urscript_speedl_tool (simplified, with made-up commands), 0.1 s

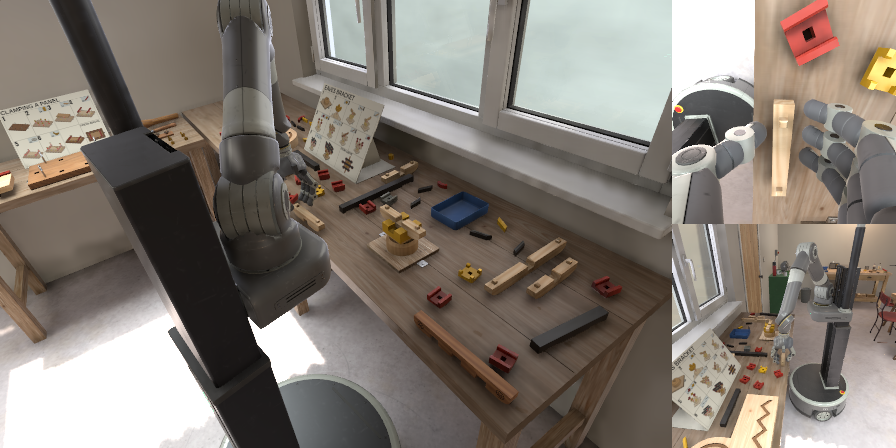R -211 698 1125, 9 99 -6, 81 -4 58, 38, tips 0 -31 176, 30 29 178, 0 30 178, -30 30 178. Base. Camera 754, -7 58 81, 99 11 0

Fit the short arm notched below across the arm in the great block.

speedl(in_tool([0.002, -0.004, 0.041, 0.00, 0.00, 0.00]), a=5)
rq_move(204)
set_thumb([0.000, 0.010, 0.000])
set_index([0.000, -0.012, 0.000])
set_middle([0.000, -0.009, 0.000])
set_ring([0.000, 0.000, 0.000])
set_base([0.000, 0.000, 0.00])
